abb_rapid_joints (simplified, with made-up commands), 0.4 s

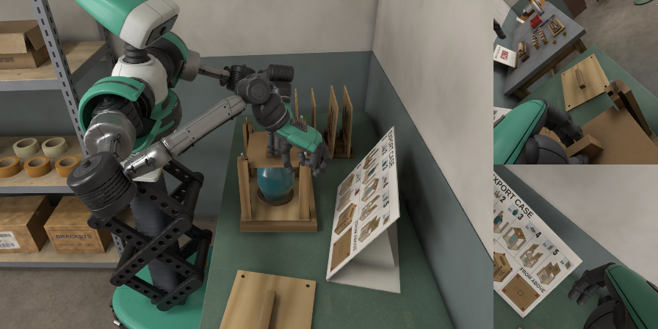R joints 108 81 -81 114 -100 77 -146, 486 -334 378, 0 0 -100, 100 0 0, 41, tips 15 19 124, 24 74 125, 6 74 126, -10 41 66, -21 40 59. L joints 66 22 -56 102 80 -82 -20, 415 -60 255, -3 2 -100, 0 100 2, 7, tips 14 -35 124, 23 -57 125, 5 -57 124, -10 -43 56, -22 -42 50. Torso joints 268. Base. Camera 442 -1067 899, -9 82 -57, 100 7 -6
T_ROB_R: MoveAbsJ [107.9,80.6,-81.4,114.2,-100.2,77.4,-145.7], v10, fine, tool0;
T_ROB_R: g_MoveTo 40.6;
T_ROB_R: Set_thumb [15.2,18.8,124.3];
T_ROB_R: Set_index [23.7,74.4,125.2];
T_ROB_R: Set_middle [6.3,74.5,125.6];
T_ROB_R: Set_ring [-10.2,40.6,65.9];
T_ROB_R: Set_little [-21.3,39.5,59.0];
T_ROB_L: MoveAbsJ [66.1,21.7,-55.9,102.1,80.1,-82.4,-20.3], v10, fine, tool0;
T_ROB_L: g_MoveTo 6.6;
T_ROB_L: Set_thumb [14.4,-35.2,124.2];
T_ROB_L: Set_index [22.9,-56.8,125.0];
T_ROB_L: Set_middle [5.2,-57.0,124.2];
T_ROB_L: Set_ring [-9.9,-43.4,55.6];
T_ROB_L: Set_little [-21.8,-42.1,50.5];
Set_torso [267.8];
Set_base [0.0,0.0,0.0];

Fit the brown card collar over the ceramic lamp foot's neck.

T_ROB_R: g_MoveTo 40.9;
T_ROB_R: Set_thumb [15.4,19.0,124.3];
T_ROB_R: Set_index [24.1,74.2,125.5];
T_ROB_R: Set_middle [6.2,74.6,125.8];
T_ROB_R: Set_ring [-10.4,40.7,65.2];
T_ROB_R: Set_little [-20.9,39.6,59.0];
T_ROB_L: MoveAbsJ [62.7,22.5,-57.7,101.8,77.6,-79.4,-22.5], v100, fine, tool0;
T_ROB_L: g_MoveTo 0.0;
T_ROB_L: Set_thumb [16.0,-57.4,115.7];
T_ROB_L: Set_index [21.2,-45.8,120.8];
T_ROB_L: Set_middle [5.1,-47.6,119.7];
T_ROB_L: Set_ring [-10.0,-43.6,55.5];
T_ROB_L: Set_little [-21.1,-41.3,51.1];
Set_base [0.1,0.0,0.0];
